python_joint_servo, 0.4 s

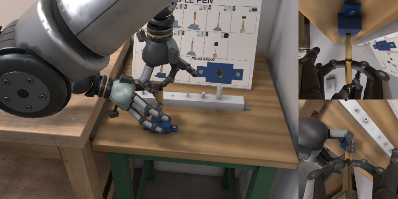R joints 3 126 -13 133 -57 19 -170, 342 -436 966, 2 0 -100, 56 -83 1, 11, tips 0 -15 129, 23 102 129, 0 13 131, -23 102 129. L joints 69 -13 -101 82 -11 -9 -23, 340 -439 915, -6 -93 -37, 99 -10 9, 9, tips 0 15 129, 23 -77 145, 0 -12 130, -23 -77 145. Torso joints 690. Base. Camera -276 -383 1405, 79 -3 -61, -6 -100 -4
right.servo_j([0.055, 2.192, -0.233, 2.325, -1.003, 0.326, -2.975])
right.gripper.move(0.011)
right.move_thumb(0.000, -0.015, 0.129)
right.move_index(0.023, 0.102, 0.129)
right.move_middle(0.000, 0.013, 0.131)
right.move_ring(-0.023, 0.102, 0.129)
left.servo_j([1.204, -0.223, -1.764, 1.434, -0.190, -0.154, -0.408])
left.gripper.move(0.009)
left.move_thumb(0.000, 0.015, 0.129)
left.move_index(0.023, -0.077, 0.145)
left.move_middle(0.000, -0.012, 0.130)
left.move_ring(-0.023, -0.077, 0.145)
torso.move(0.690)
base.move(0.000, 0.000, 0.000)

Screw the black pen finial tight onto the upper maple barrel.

right.servo_j([0.054, 2.192, -0.233, 2.324, -1.003, 0.325, -2.974])
right.gripper.move(0.000)
right.move_thumb(0.000, -0.010, 0.126)
right.move_index(0.023, 0.096, 0.134)
right.move_middle(0.000, 0.003, 0.125)
right.move_ring(-0.023, 0.096, 0.134)
left.servo_j([1.206, -0.223, -1.765, 1.434, -0.190, -0.155, -0.411])
left.gripper.move(0.000)
left.move_thumb(0.000, 0.001, 0.122)
left.move_index(0.023, -0.078, 0.145)
left.move_middle(0.000, 0.017, 0.103)
left.move_ring(-0.023, -0.078, 0.145)
